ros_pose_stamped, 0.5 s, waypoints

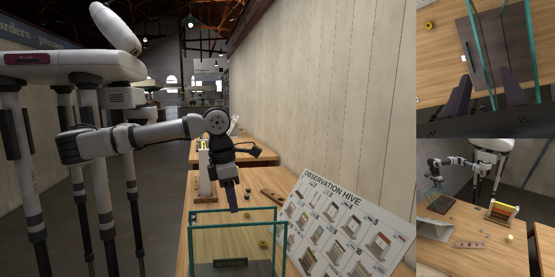R 562 -387 283, 17 0 -99, 0 -100 0, 41. Base. Camera 485 -910 560, 4 98 -19, 100 -4 -3
pose: {position: {x: 0.5624, y: -0.3870, z: 0.2826}, orientation: {x: -0.996, y: 0.002, z: -0.086, w: 0.001}}
gripper: {position: 0.0411}
base: {forward: 0.0000, left: 0.0000, turn_left: 0.000}

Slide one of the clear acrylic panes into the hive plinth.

pose: {position: {x: 0.5622, y: -0.3868, z: 0.2719}, orientation: {x: -0.996, y: -0.003, z: -0.087, w: 0.001}}
gripper: {position: 0.0012}
base: {forward: 0.0001, left: 0.0001, turn_left: 0.000}
